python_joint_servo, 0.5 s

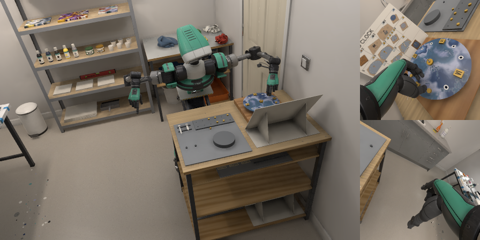R joints 118 106 -71 121 83 -90 32, 400 -475 178, -1 0 -100, 94 -35 0, 70, tips 15 -12 123, 16 102 125, 6 44 74, -10 40 66, -22 39 60. L joints 85 102 -59 105 113 -68 -27, 454 447 105, -1 0 -100, -86 51 1, 22, tips 16 -28 125, 24 -65 125, 6 -65 125, -10 -40 66, -22 -39 60. Torso joints 159. Base. Camera 2096 -416 1246, -80 10 -59, 21 97 -12
right.servo_j([2.058, 1.857, -1.235, 2.106, 1.445, -1.564, 0.555])
right.gripper.move(0.070)
right.move_thumb(0.015, -0.012, 0.123)
right.move_index(0.016, 0.102, 0.125)
right.move_middle(0.006, 0.044, 0.074)
right.move_ring(-0.010, 0.040, 0.066)
right.move_little(-0.022, 0.039, 0.060)
left.servo_j([1.484, 1.776, -1.024, 1.837, 1.974, -1.192, -0.463])
left.gripper.move(0.022)
left.move_thumb(0.016, -0.028, 0.125)
left.move_index(0.024, -0.065, 0.125)
left.move_middle(0.006, -0.065, 0.125)
left.move_ring(-0.010, -0.040, 0.066)
left.move_little(-0.022, -0.039, 0.060)
torso.move(0.159)
base.move(0.000, 0.000, 0.000)

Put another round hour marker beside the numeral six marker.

right.servo_j([2.058, 1.857, -1.236, 2.107, 1.445, -1.563, 0.555])
right.move_thumb(0.016, -0.012, 0.123)
right.move_index(0.015, 0.105, 0.124)
right.move_little(-0.021, 0.039, 0.060)
left.servo_j([1.466, 1.659, -0.917, 2.072, 1.807, -1.188, -0.087])
left.gripper.move(0.025)
left.move_thumb(0.015, -0.026, 0.125)
left.move_index(0.024, -0.067, 0.125)
left.move_middle(0.006, -0.067, 0.125)
left.move_little(-0.021, -0.039, 0.059)
